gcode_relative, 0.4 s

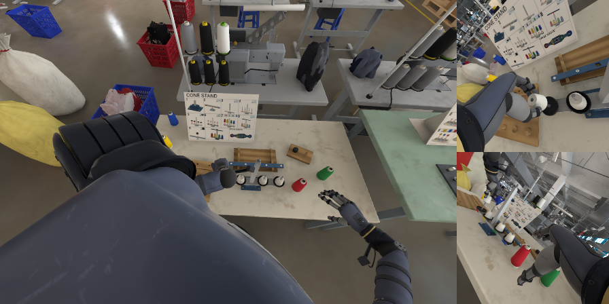R 493 -154 167, 12 59 -80, 20 77 60, 96, tips 15 -12 123, 21 106 124, 4 106 125, -13 107 122, -28 104 102. L 310 278 145, 0 -1 -100, -50 -87 1, 28, tips 15 -24 125, 23 -68 125, 6 -68 125, -10 -43 56, -22 -41 51. Base. Head 44 60. Camera 98 46 890, 36 35 -87, 70 -72 0

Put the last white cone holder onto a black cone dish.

T2 G91 G1 X-0.1 Y-0.2 Z-41.3 A0.0 B0.0 C0.0 S13.3
